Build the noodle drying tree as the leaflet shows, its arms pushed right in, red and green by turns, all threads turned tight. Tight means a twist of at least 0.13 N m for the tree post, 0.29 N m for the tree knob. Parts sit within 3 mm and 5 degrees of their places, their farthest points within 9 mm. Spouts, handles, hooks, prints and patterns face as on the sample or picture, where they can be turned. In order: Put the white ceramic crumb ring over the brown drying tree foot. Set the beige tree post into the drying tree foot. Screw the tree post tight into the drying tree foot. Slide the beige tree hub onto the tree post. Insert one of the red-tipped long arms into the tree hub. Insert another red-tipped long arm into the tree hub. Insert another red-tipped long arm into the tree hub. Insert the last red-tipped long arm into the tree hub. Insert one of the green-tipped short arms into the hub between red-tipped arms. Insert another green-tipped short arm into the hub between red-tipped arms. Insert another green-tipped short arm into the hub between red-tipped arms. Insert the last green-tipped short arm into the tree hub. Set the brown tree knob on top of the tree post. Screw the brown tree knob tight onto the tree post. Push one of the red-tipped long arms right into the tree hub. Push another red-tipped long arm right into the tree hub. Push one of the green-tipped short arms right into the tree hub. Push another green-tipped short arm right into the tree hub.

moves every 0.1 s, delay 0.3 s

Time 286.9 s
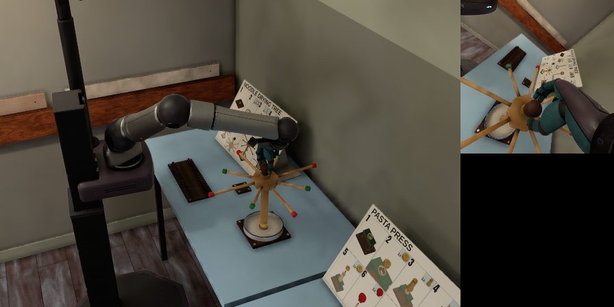C533 R533758634501600500458500591043t515517624i524576625m507576625r490540566l479539559e461684599

R498500501498491501500
hold
hold
hold
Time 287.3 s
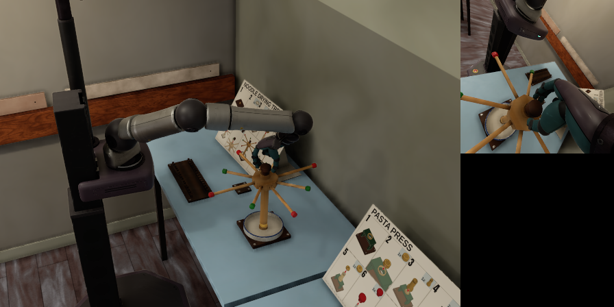C533 R533759634500600501418500557043t515517624i524576625m507576625r490540566l479539559e473692606

R500499500t500505500i500495500m500496500
R499499500500501500500
R499499500500502500500m500496500
R499500500500503500500t500504500i500495500m500496500
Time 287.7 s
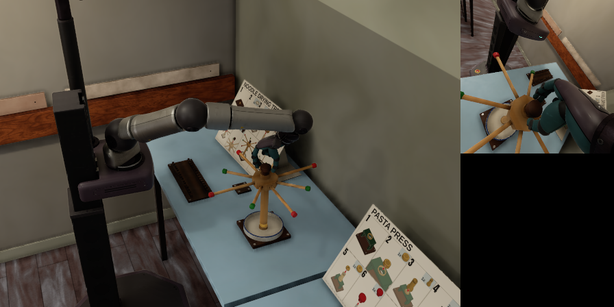C533 R533759634500600500418500557043t515517624i524576625m507575625r490540566l479539559e473692607

R499499500500508500500t500499500m500496500
R499500500500515500500i499500500m500496500
R499500500500530500500t501507499i499497499m499498499r500500499
R499500500500544499500t502516497i499493498m499494498r500500497l501501498
